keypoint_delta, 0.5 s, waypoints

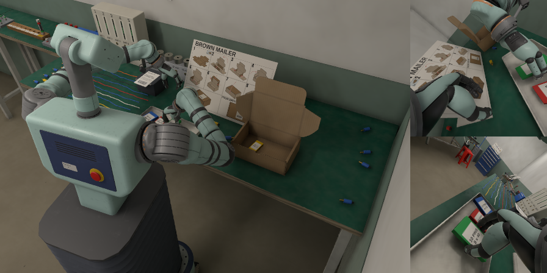R -201 1004 1124, 0 100 0, -83 0 55, 39, tips 13 14 104, 17 65 105, 3 65 105. L -198 911 1272, 0 100 0, -98 0 20, 34, tips 13 -16 105, 17 -63 105, 3 -62 105. Base. Camera 1037, -4 70 72, 100 5 0

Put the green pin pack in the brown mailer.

R576436469486500506513500493t502521495i500485497m500492498 L500500500496500500505500499t500500499i500500500m500500500 B500500500
